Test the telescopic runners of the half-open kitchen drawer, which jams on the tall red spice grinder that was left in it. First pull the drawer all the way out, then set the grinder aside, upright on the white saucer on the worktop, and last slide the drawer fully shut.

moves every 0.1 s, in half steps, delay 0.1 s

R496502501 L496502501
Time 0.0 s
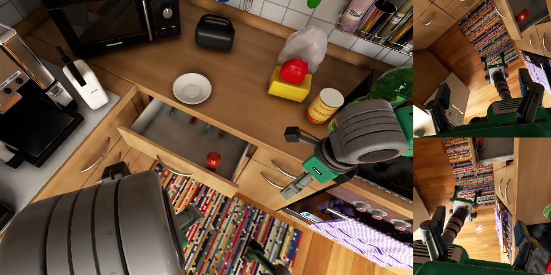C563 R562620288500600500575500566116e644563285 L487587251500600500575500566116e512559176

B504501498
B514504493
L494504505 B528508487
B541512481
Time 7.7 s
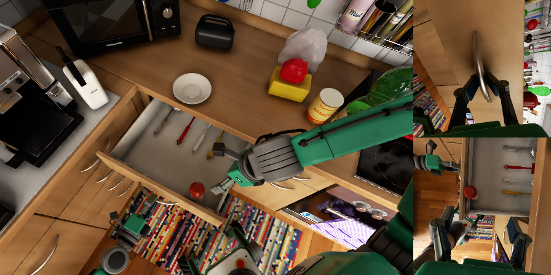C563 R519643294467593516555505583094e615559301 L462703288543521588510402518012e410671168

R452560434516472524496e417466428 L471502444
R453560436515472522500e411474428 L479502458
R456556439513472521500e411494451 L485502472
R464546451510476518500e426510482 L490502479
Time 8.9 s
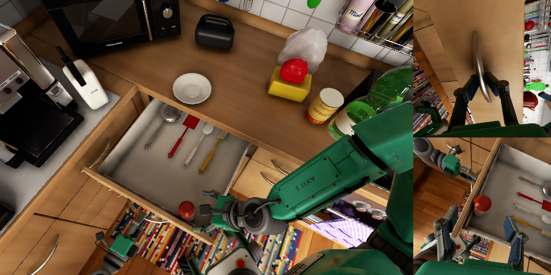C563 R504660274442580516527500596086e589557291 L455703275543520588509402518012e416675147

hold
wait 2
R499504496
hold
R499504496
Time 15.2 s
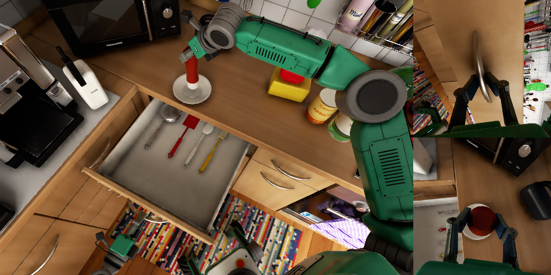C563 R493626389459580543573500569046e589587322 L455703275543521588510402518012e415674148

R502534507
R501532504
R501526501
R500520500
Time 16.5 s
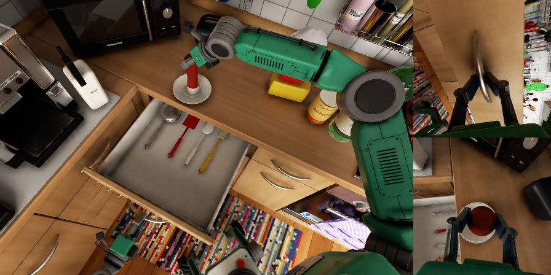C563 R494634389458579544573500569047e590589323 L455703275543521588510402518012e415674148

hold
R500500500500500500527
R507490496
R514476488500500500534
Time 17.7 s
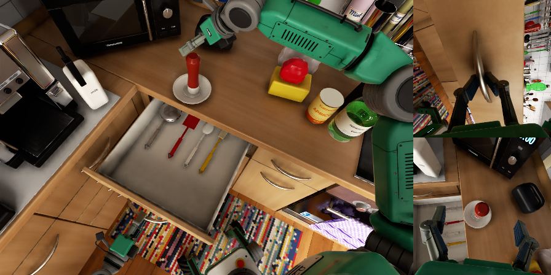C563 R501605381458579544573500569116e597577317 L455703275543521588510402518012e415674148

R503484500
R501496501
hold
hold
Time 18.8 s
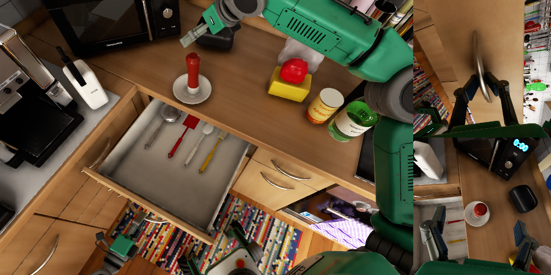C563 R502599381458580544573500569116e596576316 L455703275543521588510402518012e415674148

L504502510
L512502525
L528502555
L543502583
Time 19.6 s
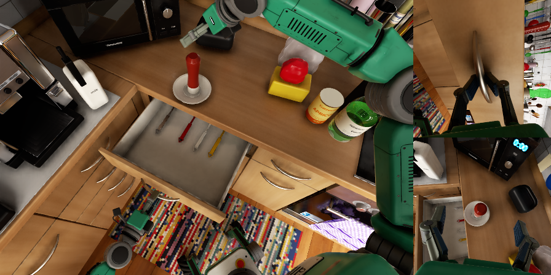C563 R502599381458580544573500569116e597576316 L466703296542521588510402519012e409667174

L554504605
L554504605
R499504504 L554504605
L553504604
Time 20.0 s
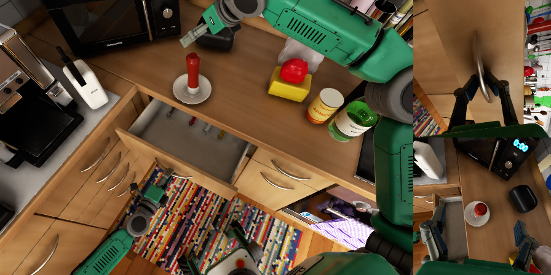C563 R502599381458580544573500569116e597576316 L477703318542521588510402519012e413665200

L553504604
L553504604
L553504604
L552504602
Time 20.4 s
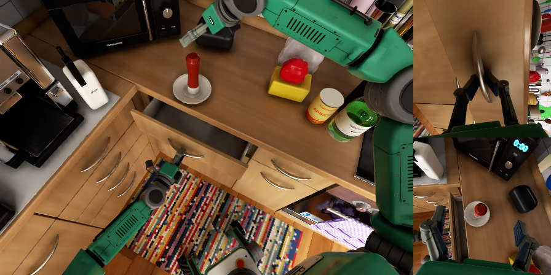C563 R502599381458580544573500569116e596576316 L488703339543521588510402519012e424665221

L546504591
L540504577
L529504559
L524504545
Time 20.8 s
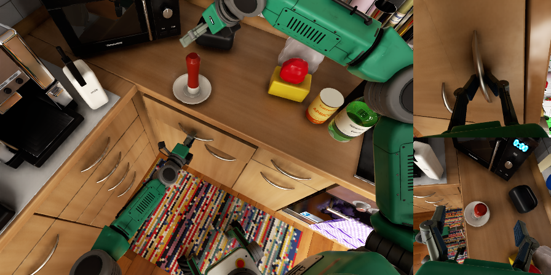C563 R502599381458580544573500569116e596576316 L497703356543521588510402519012e439668236

L519504538
L518504534
L516504529
L518504534
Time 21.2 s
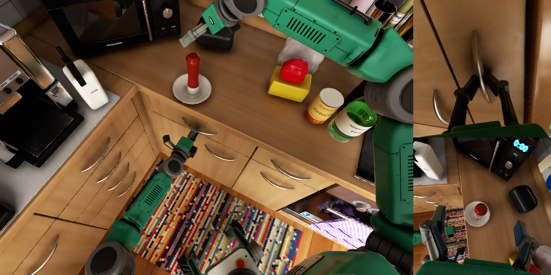C563 R502599381458580544573500569116e596575316 L500703363543521588510402519010e447671240

L515504531
L503506506500500500500
L501504501500500500500
hold
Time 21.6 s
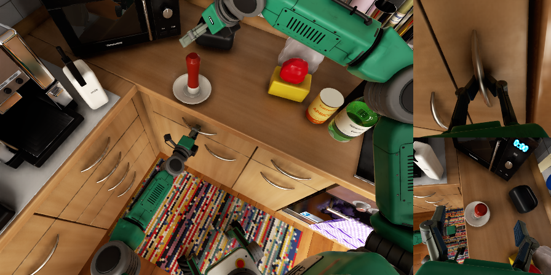C563 R502599381458580544573500569116e596576316 L501704364542520588509402518005e449672241

L503504503
hold
hold
hold
L503504506500502500529
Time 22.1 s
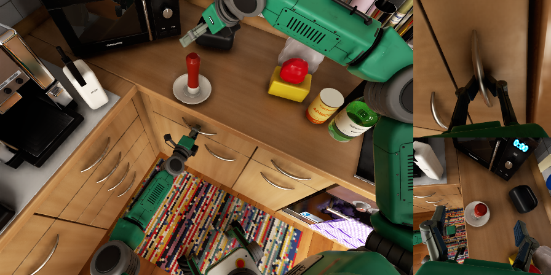C563 R502599381458580544573500569116e596575316 L501704364542520588510402518005e449672241

hold
hold
hold
hold
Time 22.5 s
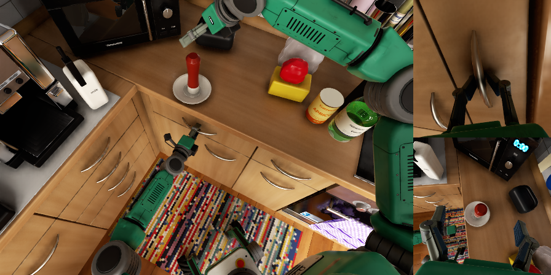C563 R502599381458580544573500569116e596575316 L501704365543520588510402518031e450673241

hold
L501502501500500500511
R501504501 L497500494
L494498483500500500540
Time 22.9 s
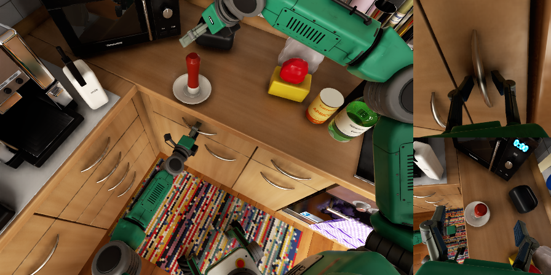C563 R502599381458580544573500569116e596575316 L501704364543520588510402518045e450673241

L482494461500500500540
L469490440500500500540
L463486426499500499531
L463484420
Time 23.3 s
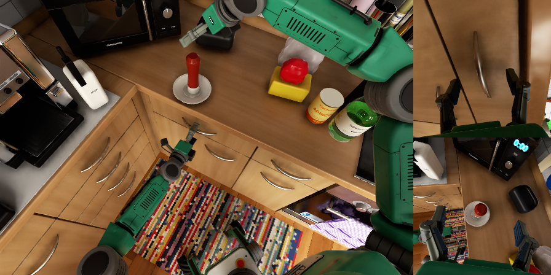C563 R502599381458580544573500569116e596575315 L497702357543520588510402518086e440669236

L464484421500500500500
L466486426
L475490443
L482492464
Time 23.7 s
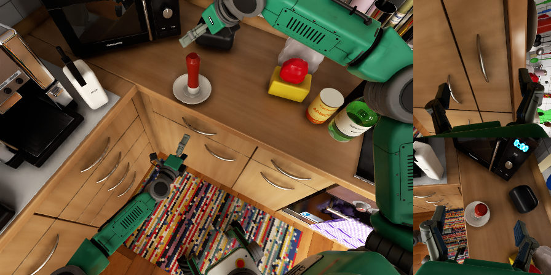C563 R502599381458580544573500569116e596575315 L489698340542520588509402518116e425661225

L494498483
L499502496
hold
hold
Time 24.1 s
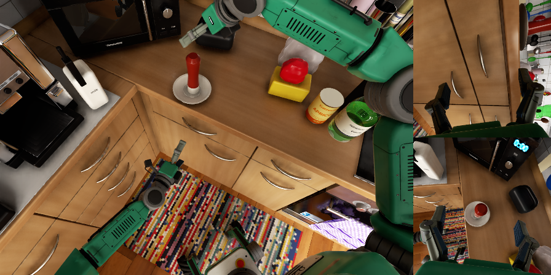C563 R502599381458580544573500569116e596575316 L487697335542520588509402518116e421659221

hold
hold
hold
L501506504
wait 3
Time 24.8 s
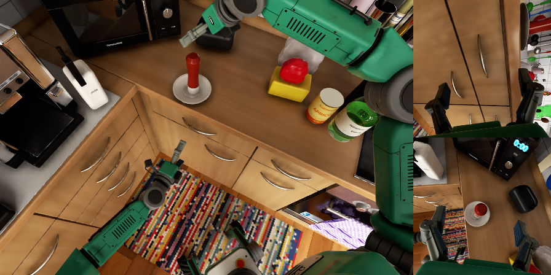C563 R502599381458580544573500569116e596575316 L487697335543520588509402518116e422660221

hold
hold
hold
hold
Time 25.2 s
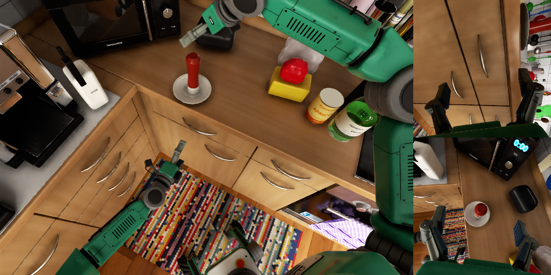C563 R502599381458580544573500569116e596575316 L487697335542520588509402518116e422660221

hold
hold
hold
hold
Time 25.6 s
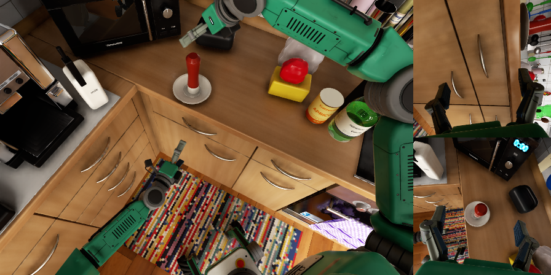C563 R502599381458580544573500569116e596575316 L487697335542520588509402518116e422660221

done
